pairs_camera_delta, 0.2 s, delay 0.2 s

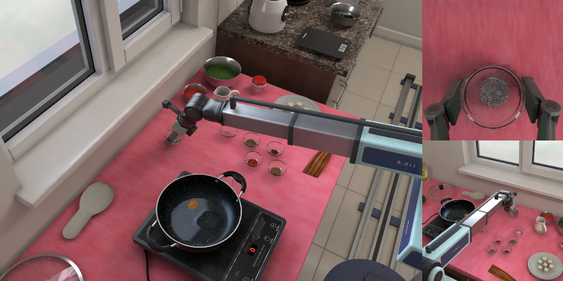R -141 -15 1453, -42 42 80, 52 -61 59, 65. Camera 1095, 6 -67 -74

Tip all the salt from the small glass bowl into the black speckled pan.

position x=+7 y=-19 z=-50 rotation rx=-0.1 ry=+0.0 rz=+0.0 grip=-9
